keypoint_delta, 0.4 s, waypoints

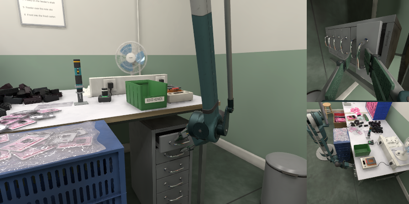R 151 432 907, -33 66 67, -29 -75 59, 50. Camera 467, 0 22 98, 100 2 0

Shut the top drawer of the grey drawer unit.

R479502543499501501498492504
